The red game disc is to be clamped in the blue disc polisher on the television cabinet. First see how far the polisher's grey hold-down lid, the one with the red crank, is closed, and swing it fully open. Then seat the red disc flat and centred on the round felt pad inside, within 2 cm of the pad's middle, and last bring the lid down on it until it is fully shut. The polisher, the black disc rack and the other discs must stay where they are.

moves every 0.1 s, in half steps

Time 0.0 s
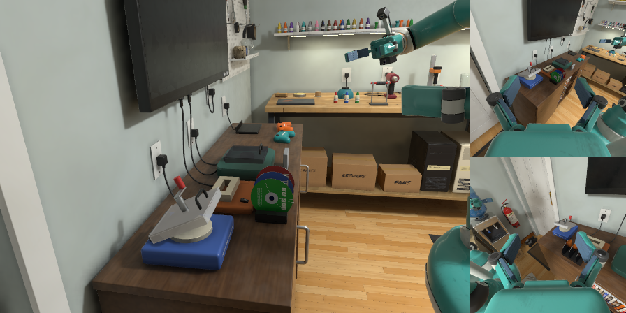C520 R583518478419513443445518582096e643495442 L548518329456508589589490545096e641493294

R500498500500500500460 L500498500500500500460
R496502498506498501460 L490506510498498497460
R492510496513496501460 L476518525493496493460
R487520492522494499460 L460532540488492486500
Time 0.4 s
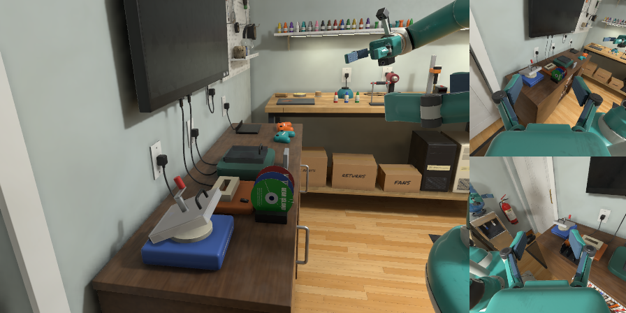C520 R582519477420517442444512582070e643495442 L545521332454513588587488547083e640493292

R480526489530492501460 L445544554486488483460
R476528487533492501465 L439550563483488480460
R476530487533490501500 L439554565482486481460
R476532487534490500500 L440554564482484481460
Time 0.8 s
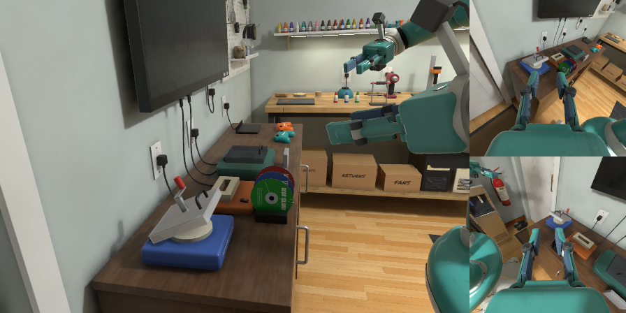C520 R576526475424530442438492578028e643494441 L531533346450531581580483557026e629494283

R478532489534490500500 L442556568483484483466
R479528488534490500500 L445556568484482484500
R478528489534490500500 L448558569485482486500
R479528491534488500500 L451560569485482489500
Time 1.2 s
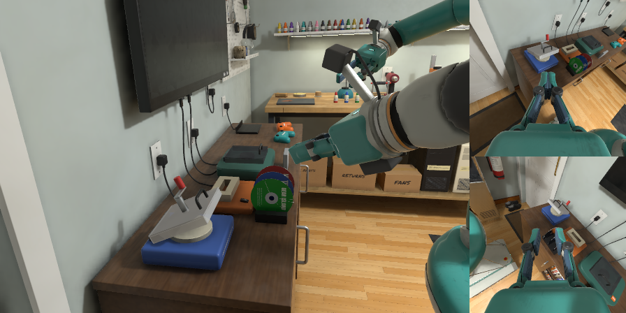C520 R571533472428545446432472568028e643494440 L519546361445546569571482568000e611493285

R479530491534488500500 L454560570486482490500
R477530492534490503500 L455562568488482489500
R477528492534490503500 L457564567489482491500
R480528492534488500500 L460566568491482494500
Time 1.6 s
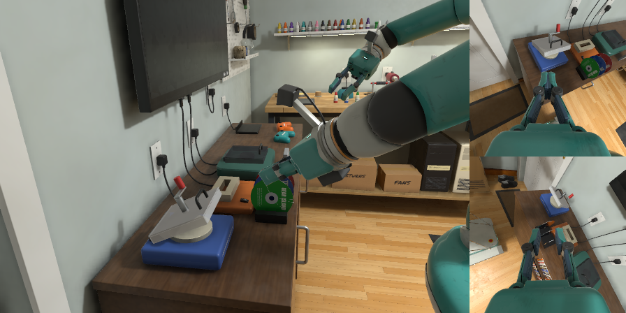C520 R566540470432557454427456552028e644493438 L510561377440557557560484579000e593493298

R481528494534488500500 L462566568494482495500
R481528494533488501500 L462568568496482498500
R481528494533488501500 L463570565497482500500
R482528495533488501500 L465572564498482501500
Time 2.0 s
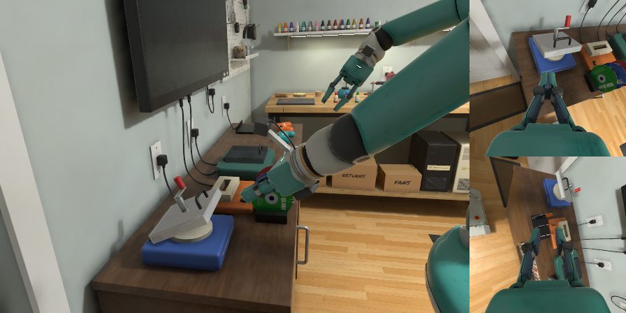C520 R561547469436567463423444532028e645493437 L502577391435560547548486586000e577499315

R483528497534488503500 L468574562498482501500
R483528497534488503500 L468574559500484503500
R483526497531490502500 L469574556501484504500
R486522498526490502500 L473562546502486503500
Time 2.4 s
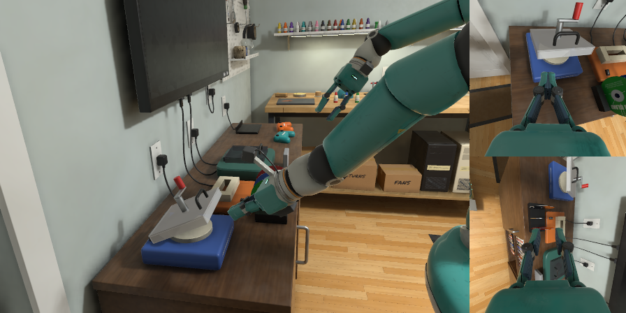C520 R557554468437574475422438511028e646493436 L495594404429559538538487592000e566510334

R492516499520492501500 L480544534502490503500
R497508500512496499500 L488524518
L497510507
hold
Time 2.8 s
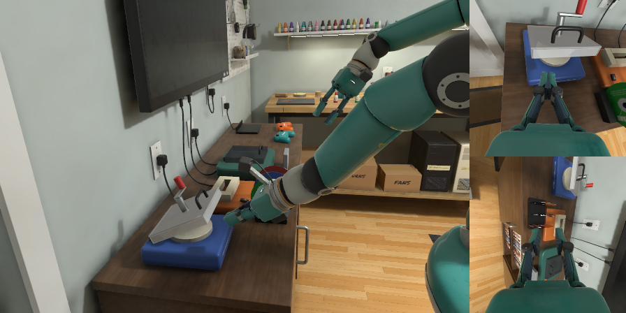C520 R556556468438576478422438504028e646493436 L493599407427558536535486593000e563516341

hold
hold
hold
L500496500
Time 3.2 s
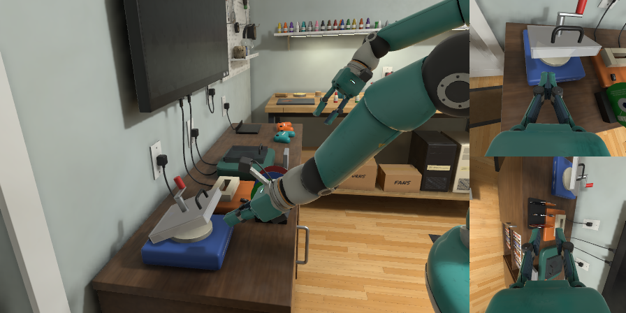C520 R557556468438576478422438504028e646493436 L493599407427558536535486593000e563516341

R502496499 L500494500
hold
hold
R500498500503500500500 L497498500
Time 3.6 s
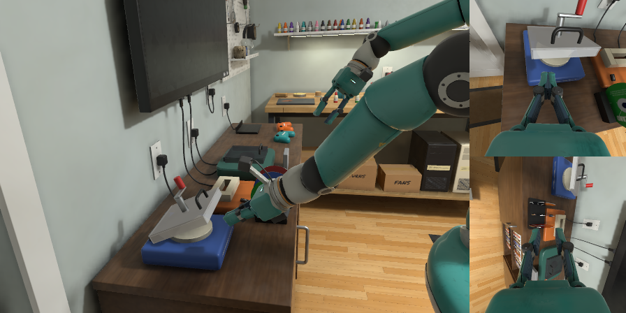C520 R557556468438576479422438504028e646493436 L492598407427558536535486593000e563516341

R497504500508498501500 L482510503
R493510497515494504500 L465520505500498500500
R487516499522492504500 L453514506500498503500
R484520499528490505500 L451496507
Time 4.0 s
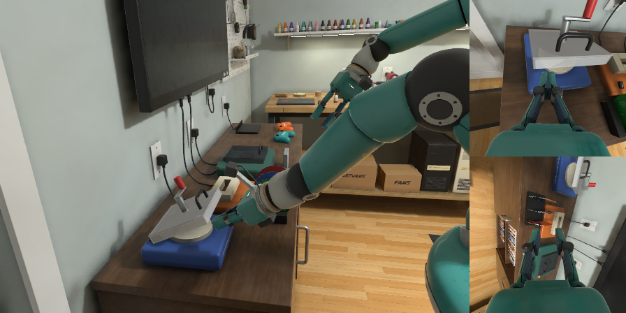C520 R554559468437577486424436492028e646492436 L484601409426557535534487593000e559521342

R485524496531488505500 L454464508501500504500
R485526496532486504500 L456434507500498507500
R486526498533486501500 L451422507501498509500
R487528499533486501500 L444428510501498509500
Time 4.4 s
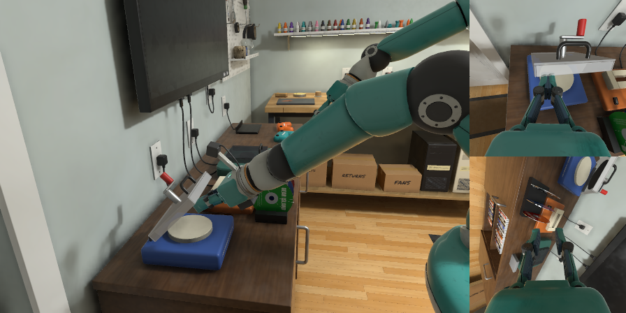C520 R551565468436577498427439468028e646493436 L474589410423554535534488593000e558521342

R486528500531486502500 L434436510500498510500
R487528502531486502500 L429446511500498510500
R490528503533486501500 L426456513501498509500
R491528504532484500500 L426464513500498507500
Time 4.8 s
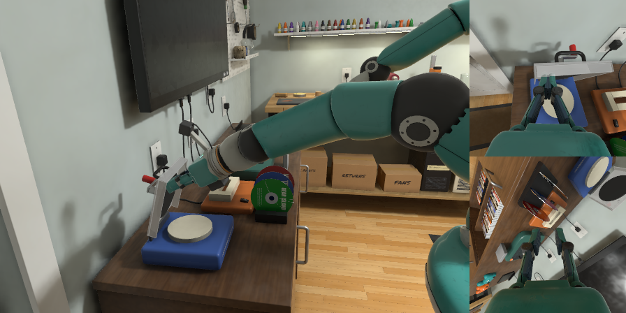C520 R548572468435575510433449446028e644493438 L458578413420549534533490594000e555528345

R492530506530484501500 L435474512500498507500
R493530507531484502500 L445482509500500507500
R495528506530482504500 L460488506499500506500
R496528508528482502500 L472492505501500504500
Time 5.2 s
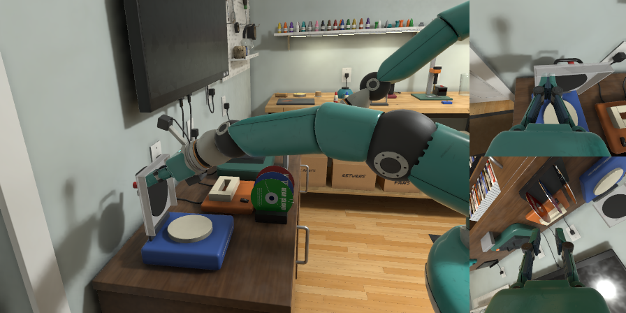C520 R546579469432571518442462428028e640494440 L447576415418546533533491594000e551539350

R498532511528480502500 L485492503
R500532510528478502500 L497494500
R500532510527478503500 L517496496
R500530510525478504500 L533498494
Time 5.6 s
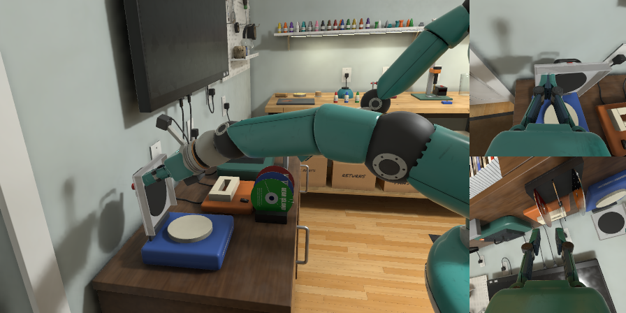C520 R545586471428567520454476414028e635495444 L447575415417545534533491594000e551540350

R503530510525476504500 L543500494
R503530510524476503500 L545498490
R501528512522478504500 L547496477499498498500
R501524509521478505500 L547494459497498495517
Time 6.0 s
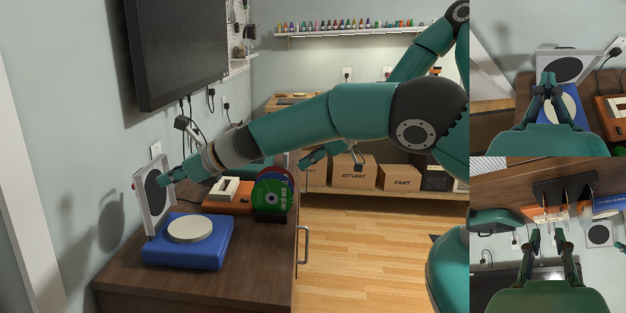C520 R545593474423561518471492405028e630499449 L456575412417545533533491594000e555528345

R502518506516482506500 L541492437495496493500
R501510504512488504500 L534492420493496493540
R502504503 L523492411491496491540
L514492405492494489540
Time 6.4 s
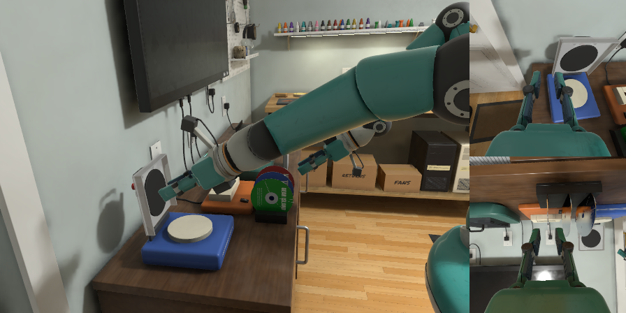C520 R545596475420557516481500402028e627501453 L464574394419551528530495595032e559517333

L512494403492494489540
R500496500 L512494403490496490540
L511492409491496491533
L508492418493494490528
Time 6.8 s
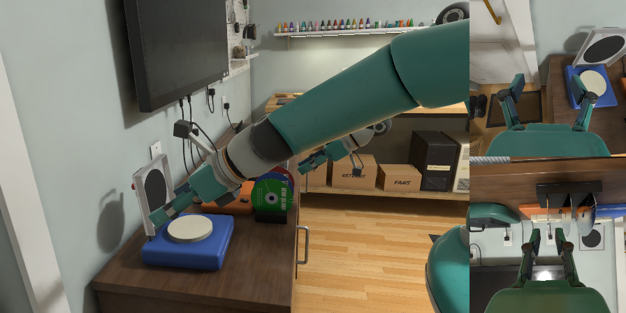C520 R545596475420557516480500402028e627501453 L466572374422558523526498596088e563510321

L507494437494496492500
L506496457495498496500
L503498476496498498500
hold
